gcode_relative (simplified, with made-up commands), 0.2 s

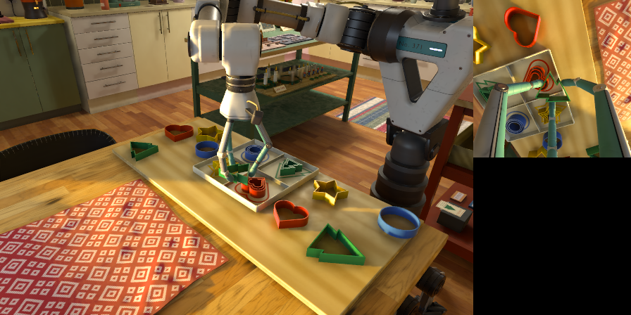R 540 -139 76, 1 0 -100, 74 -68 1, 45, tips 0 -28 199, 25 14 200, -26 15 200. Base. Camera 946 400 503, -52 -70 -50, -80 59 1

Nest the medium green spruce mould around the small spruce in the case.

G91 G1 X-53.0 Y1.5 Z0.4 A-0.1 B-0.1 C15.9 S30.7
